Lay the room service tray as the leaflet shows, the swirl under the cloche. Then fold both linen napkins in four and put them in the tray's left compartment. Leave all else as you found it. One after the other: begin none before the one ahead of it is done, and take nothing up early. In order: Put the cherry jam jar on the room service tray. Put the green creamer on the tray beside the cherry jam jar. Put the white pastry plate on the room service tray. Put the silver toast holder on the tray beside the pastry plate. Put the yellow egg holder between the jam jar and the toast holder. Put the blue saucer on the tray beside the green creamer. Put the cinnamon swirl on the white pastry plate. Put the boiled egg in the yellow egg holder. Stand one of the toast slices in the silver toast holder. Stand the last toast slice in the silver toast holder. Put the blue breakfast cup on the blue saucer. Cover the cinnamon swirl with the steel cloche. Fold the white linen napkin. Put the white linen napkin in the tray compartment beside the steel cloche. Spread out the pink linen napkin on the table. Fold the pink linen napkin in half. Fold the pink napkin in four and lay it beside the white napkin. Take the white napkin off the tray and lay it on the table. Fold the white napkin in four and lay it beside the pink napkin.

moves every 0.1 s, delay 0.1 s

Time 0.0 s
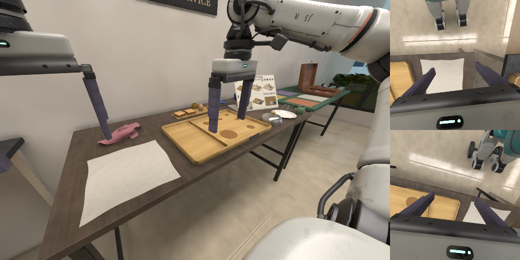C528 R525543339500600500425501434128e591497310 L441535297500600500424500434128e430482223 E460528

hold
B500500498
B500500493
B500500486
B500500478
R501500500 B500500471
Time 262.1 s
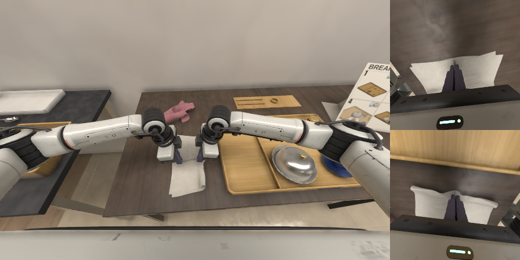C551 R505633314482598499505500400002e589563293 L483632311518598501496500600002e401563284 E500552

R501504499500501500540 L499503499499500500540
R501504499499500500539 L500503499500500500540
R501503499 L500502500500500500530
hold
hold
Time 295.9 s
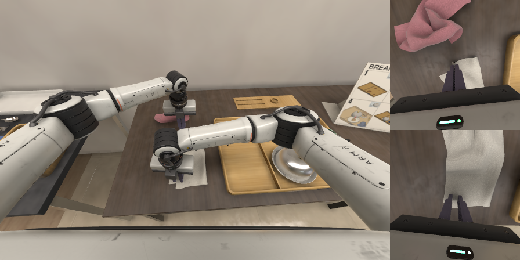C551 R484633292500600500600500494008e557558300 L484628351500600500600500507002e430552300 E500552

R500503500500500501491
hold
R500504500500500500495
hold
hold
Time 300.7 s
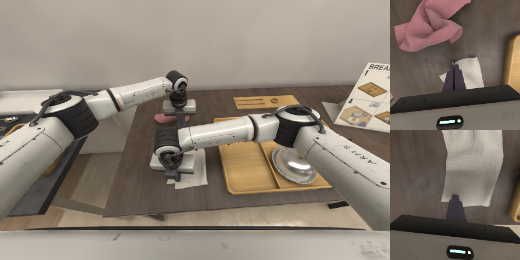C551 R484632292500600500600500494000e558557300 L484628351500600500600500507002e430552300 E500552

hold
R501500500500500500540
R502499499500500499540
R503498498500499499540
R503499498500499499540
R504500499500500500540
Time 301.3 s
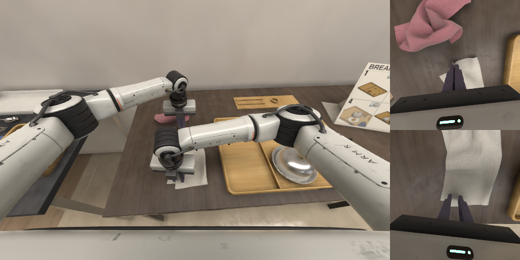C551 R485632291501600500600499495040e558557300 L484628351500600500600500507002e430552300 E500552

R503500499500500500524
R502500499
R501501499
hold
hold
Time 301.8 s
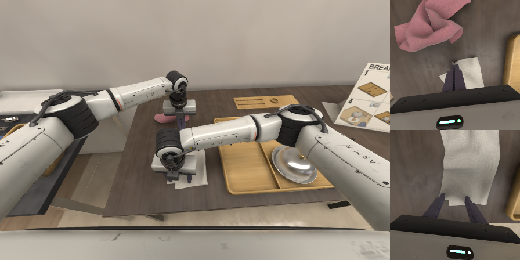C551 R486632291501600500600499495064e559557300 L484628351500600500600500507002e430552300 E500552

hold
R500502500
R500505500
R500507500
R500507500
R500505500
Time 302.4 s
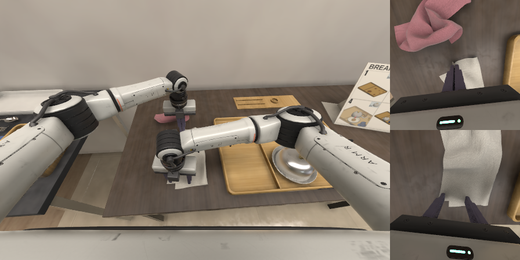C551 R486633291501600500600499495064e559558300 L484628351500600500600500507002e430552300 E500552

hold
R500504500
hold
R500503500
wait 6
R500504500
hold
hold
R500503500500500499490
R500503500500500500490
R501504500500500500490
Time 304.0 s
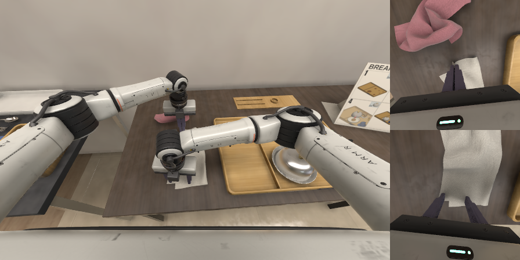C551 R486633291501600500600499495064e559558300 L484628351500600500600500507002e430552300 E500552

hold
R501503500500500499490
R501503500500500500490
R501504500500500500490
R501504500499500500490
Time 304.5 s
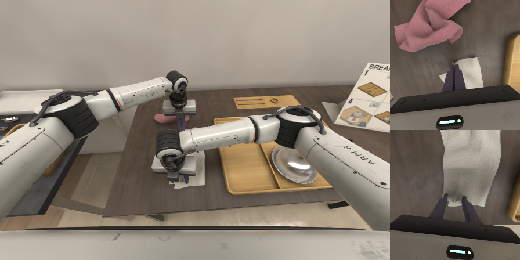C551 R486633291501600500600499495042e559558300 L484628351500600500600500507002e430552300 E500552

R500503500499500499490
R501503500500500499490
R501504500500500500490
R502504500500500500490
R502504500500500499490
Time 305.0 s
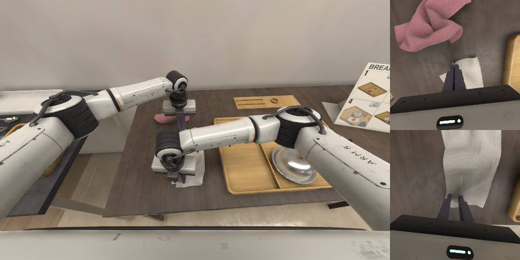C551 R485633291500600500600500495017e559558300 L484628351500600500600500507002e430552300 E500552

R502503500500500499491
R503504500500500499493
R502504500500500499495
hold
R502504499
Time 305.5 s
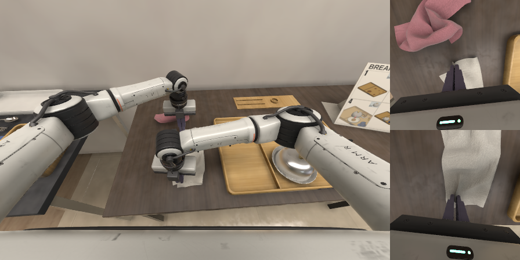C551 R485633291501600500600499495006e559558300 L484628351500600500600500507002e430552300 E500552

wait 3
R502503499
hold
hold
R502501499 L501498500
R503498498500499500500 L501495500
R505494498500498500490 L502493501
R505489499500497500500 L502492501
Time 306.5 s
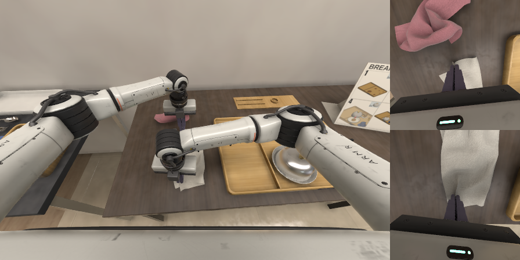C551 R486632291501600500600499496002e560557300 L484626351500600500600500507002e430551300 E500552

R504485499500497500500 L503491500
R504484498499497500500 L504490501500501500500
R505485498499497500500 L503490501
R505487498500497500500 L502491501
R504488498500497500500 L502492501
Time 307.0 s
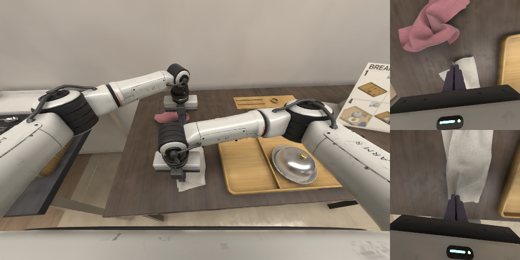C551 R489624290501600500600499502002e563553301 L486621351500600500600500506002e431548300 E500552

R503490498500497500500 L502493501
R503492499 L502495501
R502494499499499500500 L502496500500501499500
R501497500 L501497500
L500499500500500500500
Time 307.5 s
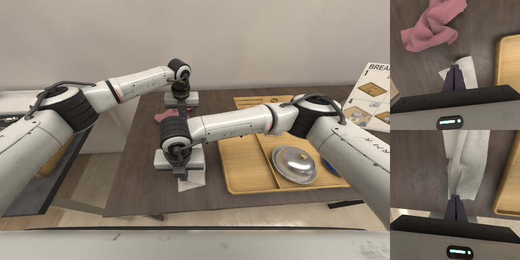C551 R490620289500600499600500505002e564551302 L487618352500600500600500506002e431547301 E500552

R500500500
hold
hold
hold
R503494499 L503494500
R506488498 L506487499500500499500
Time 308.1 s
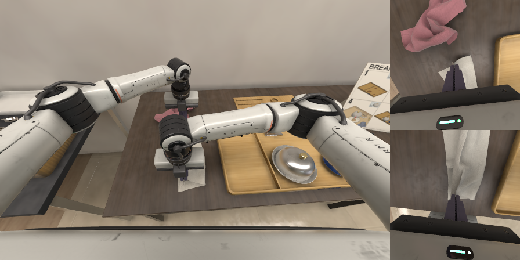C551 R491619289500600499600500505002e565550302 L487618352500600500600500506002e432546301 E500552

R509483496501500500500 L509481498
R510480495 L510479498501500499500
R511477495 L512476498501500499500
R513475495 L512474497500500499500
R513475495500499500500 L513473498500500498500
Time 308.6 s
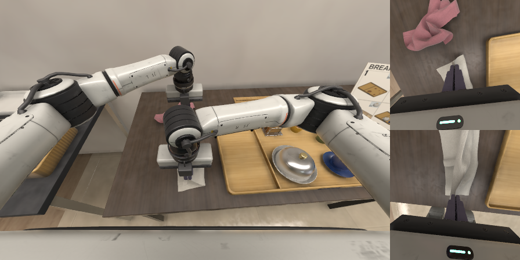C551 R496608287500600500600500505002e570545303 L492606351502600501600498506002e434541302 E500552

R513475495 L513473498
R513475495 L513473498501500499500
R513475495 L514474498501500498500
R514475496e510480499 L514474499
R515475497e514471498 L514474500501500498500e508492500
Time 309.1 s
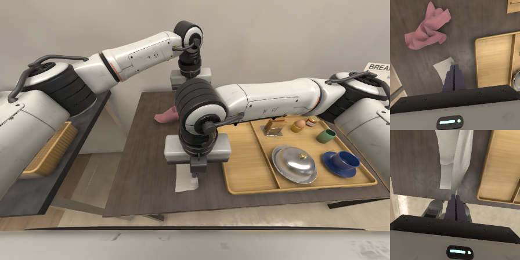C551 R503594284499600501600501506002e576536303 L499592350505600502600495506002e438534303 E500552

R515475498e515474497 L515474499501500498500e510486499
R514475498 L514474500501500498500e509484499
R514476498 L514474500501500498500
R515477499e514478493 L514476500501500498500
R513479499e514473492 L513477500501500498500
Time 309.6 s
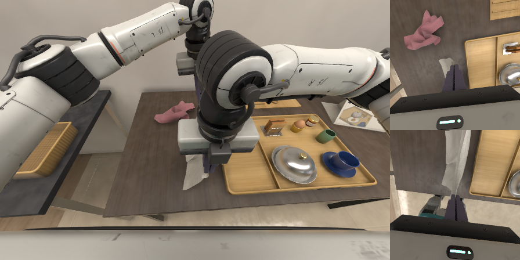C551 R511581283500600501600500506002e584524300 L507577350509600504599491506002e444527302 E500552

R512481498e512481493 L511479499501500498500
R510483499 L510482500501500498500
R508486499 L509485501
R507489499 L507488500500500499500
R505491499 L505490500
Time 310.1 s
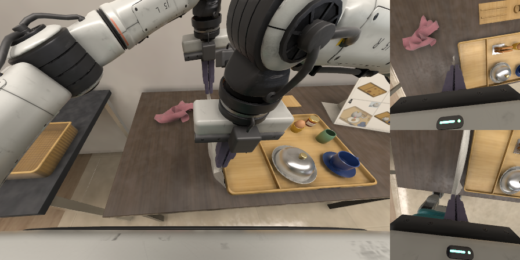C551 R517571283500600501600500506002e589518297 L513567349512599505599488506002e449521301 E500552

R503495499 L503495500
hold
hold
hold
hold
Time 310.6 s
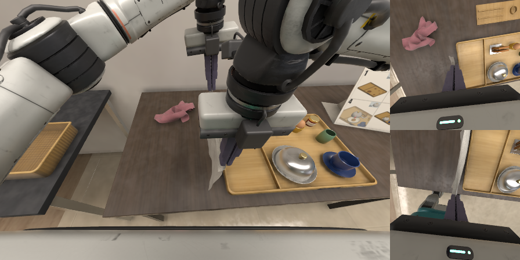C551 R518569283500600500600500506002e590517297 L514565349512599505599488506002e450521301 E500552

hold
hold
hold
R500500500
hold
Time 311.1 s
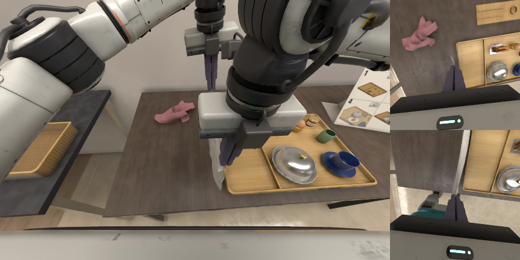C551 R518569283500600500600500506002e590517297 L514565349512599505599488506002e450521301 E500552

hold
hold
hold
hold
hold
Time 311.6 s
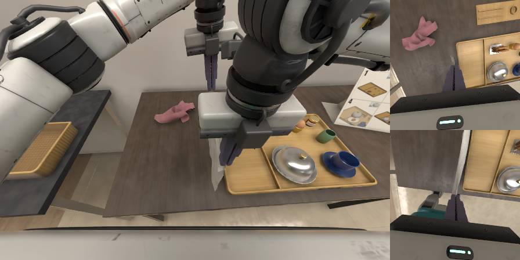C551 R518569283500600500600500506002e590517297 L514565349512599505599488506002e450521301 E500552

hold
hold
hold
hold
hold
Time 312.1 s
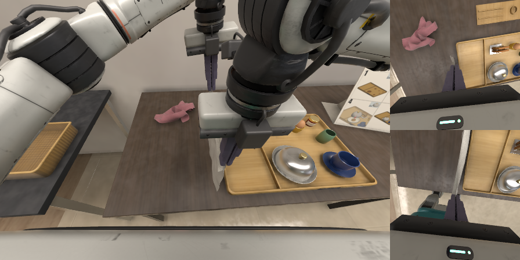C551 R518569283500600500600500506002e590517297 L514565349512599505599488506002e450521301 E500552

hold
hold
R497505500 L496504500
R493510500 L492510500
R489513500 L488515500500501500500
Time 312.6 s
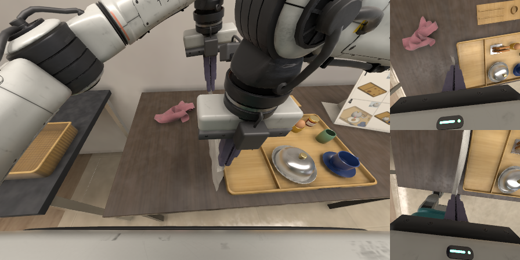C551 R517572283500600500600500506002e588518298 L512567349512599505599488506002e447522302 E500552

R487515499 L486517500500501501500
R485517499 L484517500
R484518499 L483519499499500501500
R483518499 L481519499499500502500
R483518499500500501500 L481519500
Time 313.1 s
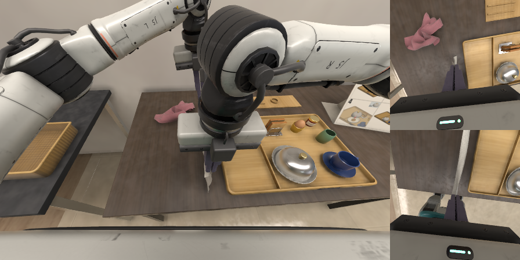C551 R508581282500600500600500506002e580522301 L504577349510599505599490505002e438528302 E500552

R483518499 L482518500499500501500
R482517499500500501500 L482519499499500502500
R482517499 L481519499
R482517499500500502500 L481519499499500502500
R482517499 L481518499
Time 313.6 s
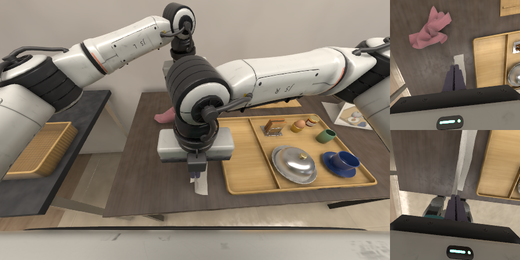C551 R499591282499600500600501506002e571527303 L493588348507600503600493505002e429534302 E500552

R483518499 L482518499499500502500
R483518499500500501500 L481518499
R482517499 L481518499
R482517499500500501500 L481519499499500501500
R482517499500500501500 L481519500499500502500
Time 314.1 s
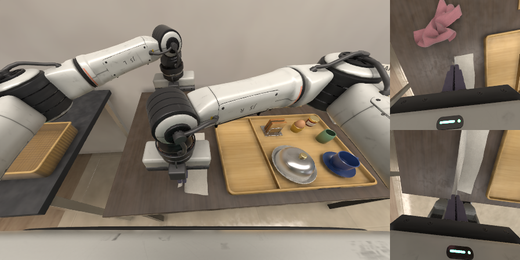C551 R489600281498600500600502506002e562533304 L483598348505600502600495505002e421539300 E500552

R482517499 L481518500
R482517499500500502500 L481517499500500501500
R482517499 L481518499
R482517499 L482518499500500501500
R482517499500500501500 L481518500
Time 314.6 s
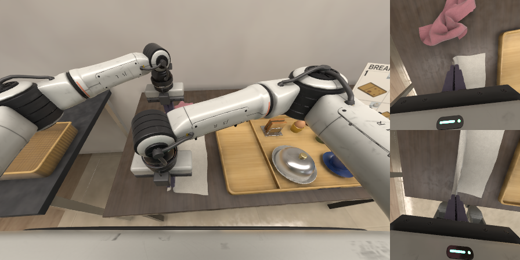C551 R479610281496600500600504506002e553538303 L473608347503600501600497505002e414543297 E500552

R482517499 L481518499
R481516499500500502500 L481518499
R481517499 L481518499500500501500
R482517499 L481518500
R482517499500500501500 L481517499
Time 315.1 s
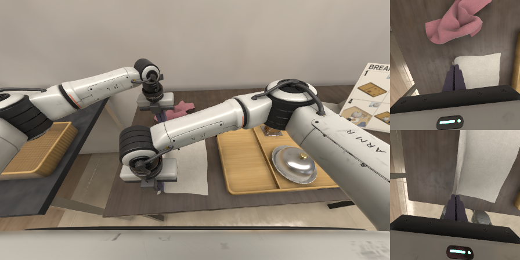C551 R468621280494600499600506506002e544544301 L461619347502600501600498505002e407548293 E500552

R482516499501500502500 L481517499
R483515499 L482517500500500501500
R485514499500500501500 L483516500
R486513499 L485514500
R488512499500500501500 L487512499
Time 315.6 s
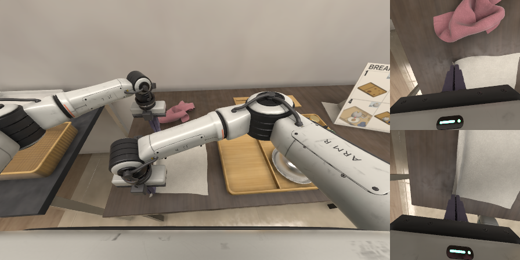C551 R460628280493600500600507506002e536549298 L453627346501600501600499505002e402551290 E500552

R489510499 L489511499
R491507499500500501500 L491509500
R494506500500500501500 L492506500500500501500
R497504500 L495506500
hold
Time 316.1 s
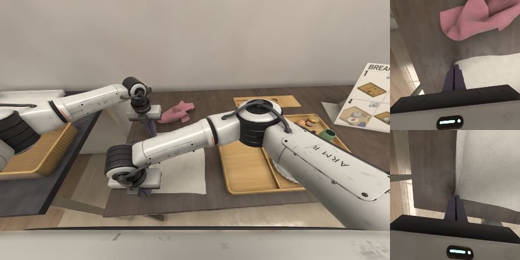C551 R456632279492600500599508506002e533551296 L448631346500600500600500505002e400552288 E500552

hold
hold
R500501500500500500540 L501500500500500500540
R500501500500500500540 L501500500500500500540
R500500500500500500540 L500500500500500500540
R500500500500500500540 L500500500500500500540
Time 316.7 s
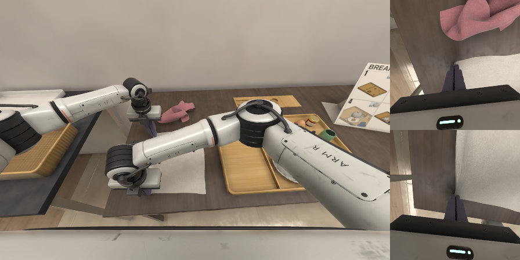C551 R456632279491600500599509506012e533551297 L448631346500600500600500505026e400552288 E500552

R500500500500500500540 L500500500500500500540
R500500500500500500540 L500500500500500500530
R500500500500500500524
hold
hold
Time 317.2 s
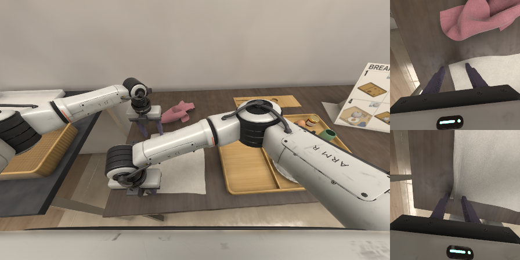C551 R456632279491600500599509506042e533551296 L448631346500600500600500505066e400552288 E500552

hold
hold
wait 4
R500499500 L500498500
R500497500 L500496500
R500493500 L500493500
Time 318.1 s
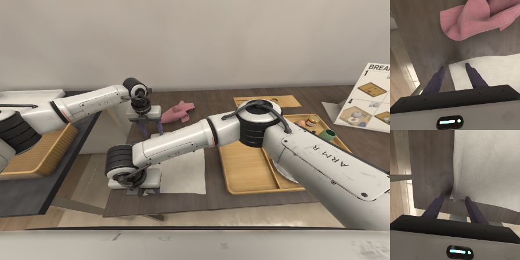C551 R456631279491600500599509506066e533551297 L448631346500600500600500505066e400552288 E500552

R500489500 L500490500
R502485501 L502485500
R505483501 L505482500
R508482500 L508482500
R510484500 L510484501
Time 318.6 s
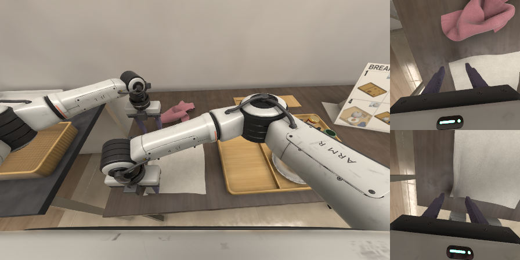C551 R458623279491600500599509506066e536547298 L450622346500600501600500505066e400549289 E500552

R507491500 L507490501
R502497500
hold
hold
R505501502500500499500 L507502500
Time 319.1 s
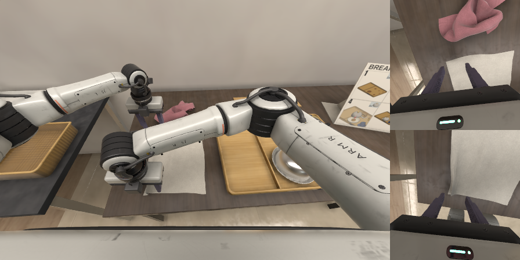C551 R460621280491600500599509506066e537545299 L452620346500600500600500505066e401548290 E500552

R511503505500500498500 L514503500
R515504507500501497500 L519504500
R517505507500501496500 L522504499
R517508507500500496500 L523506499500501500500
R516510507500500497500 L523508500
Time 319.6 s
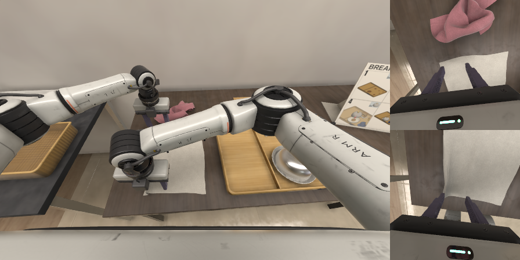C551 R466623283496600500600504505066e541545300 L461622346500600500600500505066e408549294 E500552

R514512506500501497500 L521510500
R511512505 L517512499
R506512503500500499500 L510514499
R502512501 L504514500
R500511500 L501513500
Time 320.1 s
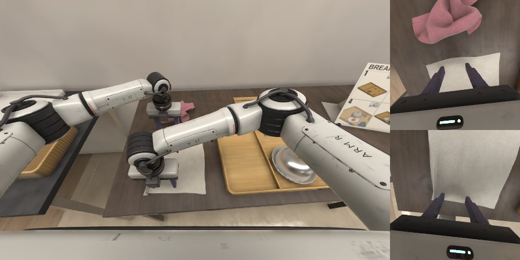C551 R472629285500600500600500504066e544548301 L470628346500600500600500505066e415553295 E500552

R499509500 L500510500
R500505500 L501505500
hold
L500500500
hold
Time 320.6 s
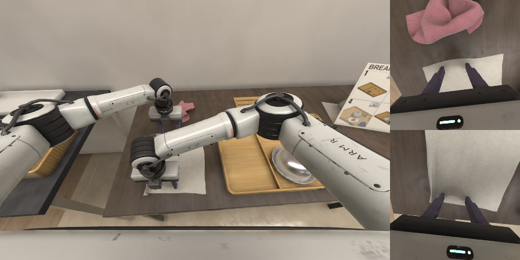C551 R472632285500600500600500504066e544549300 L470632346500600500600500505066e415554295 E500552

L499501500
R500502500 L500503500
R500504500 L500506500
R500504500 L500507500
R500503500 L500507500
hold
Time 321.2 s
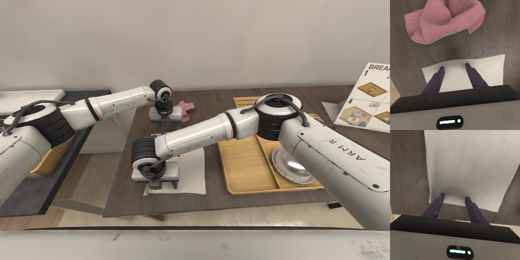C551 R472634285500600500600500504066e544550300 L470633346500600500600500505066e415555295 E500552

R499502501
R500503501 L500505500
L500504500
hold
hold
R500503500
L500503500
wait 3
L500504500
hold
hold
R500504501500500500490 L500504500499500500490
R500504501500500500490 L500504500499500500490
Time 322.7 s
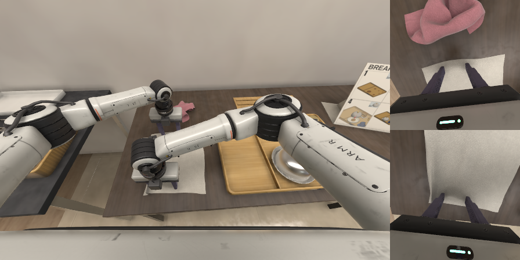C551 R472634285500600500600500504066e544550300 L470633346500600500600500505066e416555295 E500552

R500503500500500500490 L500503500500500500490
hold
R500503501500500500490 L499504499500501500490
R500503501500500500490 L499504499499500500490
R500504500500500500490 L499504499499500500490
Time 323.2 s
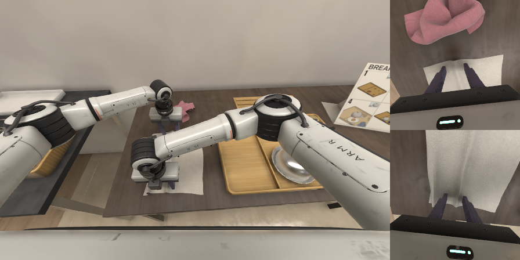C551 R472634285500600500600500504047e543550300 L470633346500600501600500504056e415555295 E500552

R501503500500500500490
R501503500500500500490 L500504499500500500490
R500504501500500500490 L500504500500500500490
R500504501500500500490 L500504500499500500490
R500503501500500500490 L500504499499500500490
